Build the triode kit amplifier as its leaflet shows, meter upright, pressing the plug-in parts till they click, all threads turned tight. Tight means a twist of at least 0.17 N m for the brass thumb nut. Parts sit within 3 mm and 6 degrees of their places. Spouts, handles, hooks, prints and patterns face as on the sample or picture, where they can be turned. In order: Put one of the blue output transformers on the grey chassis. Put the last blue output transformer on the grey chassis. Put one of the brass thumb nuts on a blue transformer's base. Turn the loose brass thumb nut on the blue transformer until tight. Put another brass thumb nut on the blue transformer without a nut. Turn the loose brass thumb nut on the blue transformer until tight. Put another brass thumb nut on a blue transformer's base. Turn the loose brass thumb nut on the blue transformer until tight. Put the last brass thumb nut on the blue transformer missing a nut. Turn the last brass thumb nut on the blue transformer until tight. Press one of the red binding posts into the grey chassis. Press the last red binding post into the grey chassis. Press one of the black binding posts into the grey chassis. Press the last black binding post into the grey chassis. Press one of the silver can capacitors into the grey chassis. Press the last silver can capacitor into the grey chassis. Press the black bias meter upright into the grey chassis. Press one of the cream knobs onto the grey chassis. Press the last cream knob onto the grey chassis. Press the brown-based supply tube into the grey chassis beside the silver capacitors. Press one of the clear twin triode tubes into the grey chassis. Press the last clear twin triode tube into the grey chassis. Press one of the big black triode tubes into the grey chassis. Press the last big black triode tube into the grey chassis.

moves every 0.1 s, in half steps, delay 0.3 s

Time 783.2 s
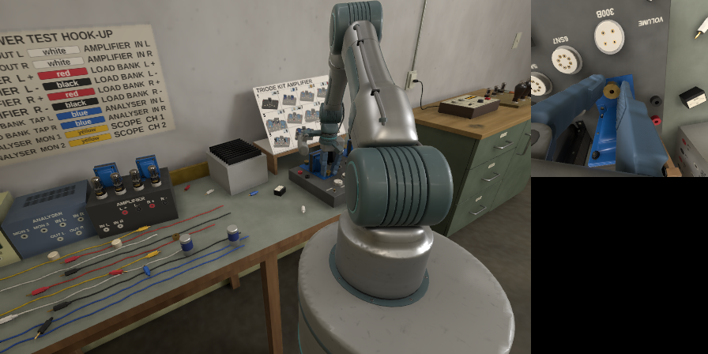C529 R551640490495600500400495499024e551507423

R508500502504612502500
R510500501504612502500
R511500498504614502500
R511500495504614502500
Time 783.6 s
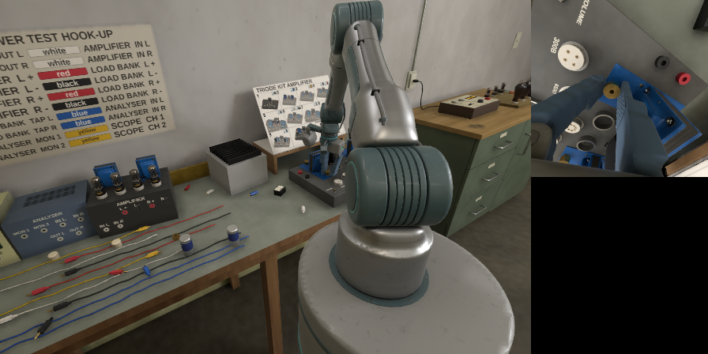C529 R552640492496600504433495574024e551507423

R510500493503614501500
R511500491503614501500
R508500487502612499500
R506500487502608499500
